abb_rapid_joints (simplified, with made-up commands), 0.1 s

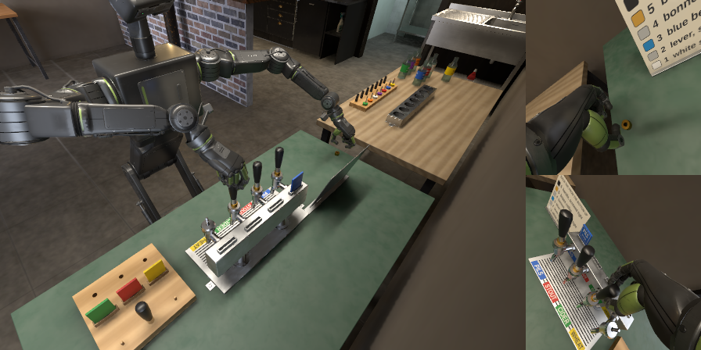R joints 118 34 -112 110 -100 52 -126, 488 -51 1068, 0 0 -100, 87 49 0, 24, tips 15 30 125, 24 69 125, 7 68 126, -10 41 66, -22 39 59. L joints 74 77 -101 65 100 -28 -2, 493 610 852, 0 -1 -100, -98 -21 0, 19, tips 17 -23 106, 17 -70 108, 6 -43 74, -10 -40 66, -22 -39 60. Torso joints 439. Base. Camera 903 -373 1590, -49 54 -69, 72 70 3
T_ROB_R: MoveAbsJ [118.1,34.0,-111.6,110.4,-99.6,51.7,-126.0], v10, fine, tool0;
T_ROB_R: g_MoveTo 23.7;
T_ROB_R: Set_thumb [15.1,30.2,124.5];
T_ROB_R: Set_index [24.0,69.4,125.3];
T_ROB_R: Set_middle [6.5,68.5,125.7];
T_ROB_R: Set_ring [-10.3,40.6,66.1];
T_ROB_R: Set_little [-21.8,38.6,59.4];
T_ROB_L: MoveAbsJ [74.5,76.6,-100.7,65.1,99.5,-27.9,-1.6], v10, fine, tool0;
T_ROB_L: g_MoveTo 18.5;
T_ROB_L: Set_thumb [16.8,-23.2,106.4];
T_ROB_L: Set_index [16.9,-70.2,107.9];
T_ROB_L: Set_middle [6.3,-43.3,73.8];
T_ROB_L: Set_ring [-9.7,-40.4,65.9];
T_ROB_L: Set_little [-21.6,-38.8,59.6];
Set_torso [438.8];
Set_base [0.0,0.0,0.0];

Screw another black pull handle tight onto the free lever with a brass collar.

T_ROB_R: MoveAbsJ [118.6,27.7,-110.8,111.3,-106.4,67.1,-95.8], v300, fine, tool0;
T_ROB_R: g_MoveTo 6.2;
T_ROB_R: Set_thumb [16.5,43.9,119.9];
T_ROB_R: Set_index [22.9,61.3,123.7];
T_ROB_R: Set_middle [5.5,57.9,122.2];
T_ROB_R: Set_ring [-10.4,40.6,63.1];
T_ROB_R: Set_little [-20.8,39.6,56.4];
T_ROB_L: MoveAbsJ [74.5,76.5,-100.7,65.1,99.4,-27.9,-1.4], v10, fine, tool0;
T_ROB_L: g_MoveTo 18.7;
T_ROB_L: Set_thumb [16.8,-23.6,106.4];
T_ROB_L: Set_index [16.9,-70.3,107.9];
T_ROB_L: Set_middle [6.3,-43.3,73.7];
T_ROB_L: Set_ring [-9.7,-40.4,66.0];
T_ROB_L: Set_little [-21.3,-38.9,59.1];
